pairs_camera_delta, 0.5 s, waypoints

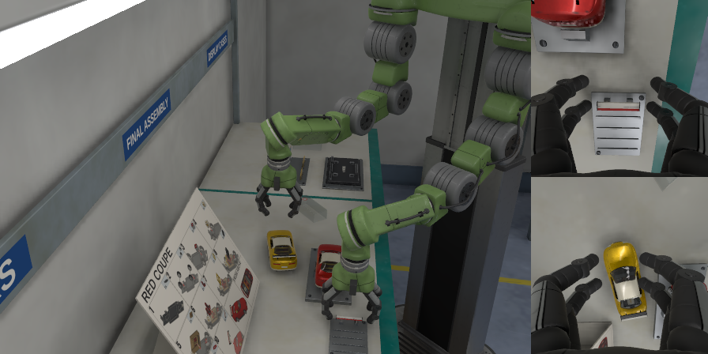R 38 85 1546, 2 79 62, 99 7 -12, 49, tips 18 -33 146, 18 33 146, -18 33 147, -18 -33 147. L 195 307 1297, 2 81 59, 99 6 -13, 76, tips 18 46 147, 18 -46 147, -18 -46 147, -18 46 147. Base. Camera 875, 0 -90 -44

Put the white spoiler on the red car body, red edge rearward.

R: position x=+0 y=+0 z=+0 rotation rx=+0.1 ry=+0.0 rz=+0.0 grip=+1 thumb thumb_x=+0 thumb_y=+0 thumb_z=+0 index index_x=+0 index_y=+0 index_z=+0 middle middle_x=+0 middle_y=+0 middle_z=+0 ring ring_x=+0 ring_y=+0 ring_z=+0 | L: position x=+0 y=+0 z=+0 grip=-14 thumb thumb_x=+0 thumb_y=-7 thumb_z=+0 index index_x=+0 index_y=+8 index_z=+0 middle middle_x=+0 middle_y=+7 middle_z=+0 ring ring_x=+0 ring_y=-8 ring_z=+0 | base forward=+0 left=+0 turn_left=+0.0
